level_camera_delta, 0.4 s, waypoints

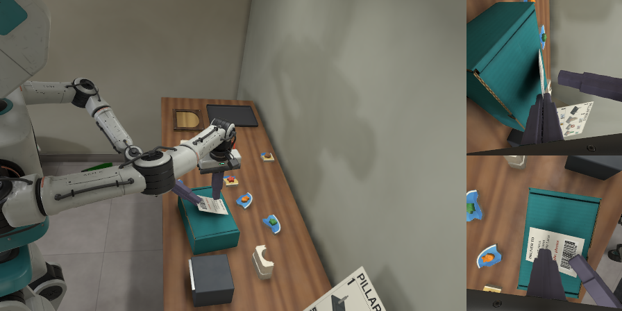R 49 816 888, 3 100 1, -94 3 -34, 0. L -13 837 873, 87 31 -38, 38 -91 14, 0. Base. Camera 955, 8 59 81, 99 -13 0

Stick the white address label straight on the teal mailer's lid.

R492522496500500500500 L494516498497500511500 B500500500
